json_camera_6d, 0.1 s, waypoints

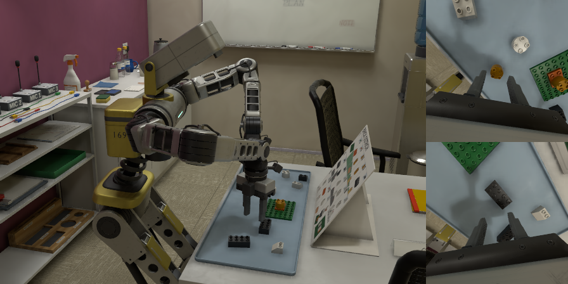R 126 219 1427, 0 94 33, 74 22 -63, 46. L 137 140 1697, -1 94 33, 51 29 -81, 47. Base. Camera 742, 1 -94 -33
{"right": {"position": [0.126, 0.219, 1.427], "rotation": [0.672, -0.242, 0.700, 0.741, 0.225, -0.633], "gripper": 0.046}, "left": {"position": [0.137, 0.140, 1.697], "rotation": [0.862, -0.161, 0.480, 0.506, 0.285, -0.814], "gripper": 0.047}, "base": [0.000, 0.000, 0.000]}

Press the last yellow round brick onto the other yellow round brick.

{"right": {"position": [0.104, 0.230, 1.396], "rotation": [0.927, -0.114, 0.358, 0.375, 0.304, -0.876], "gripper": 0.046}, "left": {"position": [0.136, 0.139, 1.697], "rotation": [0.862, -0.161, 0.480, 0.506, 0.286, -0.814], "gripper": 0.047}, "base": [0.000, 0.000, 0.000]}
